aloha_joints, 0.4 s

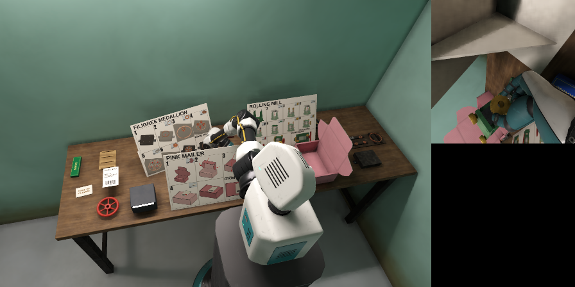R joints -51 67 71 100 -103 -24, -145 -520 117, -91 38 19, 2 49 -87, 22, tips 15 20 124, 15 71 126, 7 45 63, -11 43 56, -22 42 51. Torso joints 432. Base. Camera 267 310 1319, -16 -61 -77, -98 21 3
[-0.892, 1.169, 1.235, 1.752, -1.794, -0.417, 0.23, 0.015, 0.020, 0.124, 0.015, 0.071, 0.126, 0.007, 0.045, 0.063, -0.011, 0.043, 0.056, -0.022, 0.042, 0.051, 0.432, 0.000, 0.000, 0.000]

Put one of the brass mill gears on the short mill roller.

[-0.913, 1.155, 1.250, 1.736, -1.790, -0.425, 0.07, 0.016, 0.036, 0.121, 0.017, 0.056, 0.122, 0.007, 0.045, 0.063, -0.011, 0.043, 0.055, -0.022, 0.042, 0.051, 0.432, 0.000, 0.000, 0.000]
